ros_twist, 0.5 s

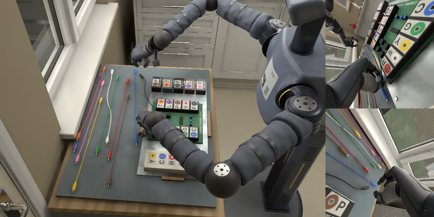R 630 -258 89, 0 -37 -93, 100 -1 0, 10, tips 15 29 125, 16 65 126, 6 44 74, -10 40 66, -21 39 60. L 574 101 35, 40 -3 -91, 7 100 0, 1, tips 15 -35 125, 16 -58 126, 7 -44 74, -10 -40 65, -21 -39 59. Base. Camera 445 889 977, 5 -70 -71, -100 -8 1

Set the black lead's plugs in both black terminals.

right_twist: {linear: {x: 0.000, y: 0.000, z: 0.000}, angular: {x: 0.00, y: 0.00, z: 0.00}}
right_gripper: {position: 0.010}
right_thumb: {thumb_x: 0.000, thumb_y: 0.000, thumb_z: 0.000}
right_index: {index_x: 0.000, index_y: 0.000, index_z: 0.000}
right_middle: {middle_x: 0.000, middle_y: 0.000, middle_z: 0.000}
right_ring: {ring_x: 0.000, ring_y: 0.000, ring_z: 0.000}
right_little: {little_x: 0.000, little_y: 0.000, little_z: 0.000}
left_twist: {linear: {x: 0.000, y: 0.001, z: 0.031}, angular: {x: 0.00, y: 0.00, z: 0.00}}
left_gripper: {position: 0.000}
left_thumb: {thumb_x: 0.002, thumb_y: -0.015, thumb_z: -0.006}
left_index: {index_x: 0.001, index_y: 0.011, index_z: -0.005}
left_middle: {middle_x: 0.000, middle_y: 0.000, middle_z: -0.007}
left_ring: {ring_x: 0.000, ring_y: 0.000, ring_z: -0.008}
left_little: {little_x: 0.002, little_y: -0.002, little_z: -0.007}
cmd_vel: {linear: {x: 0.000, y: 0.000}, angular: {z: 0.000}}
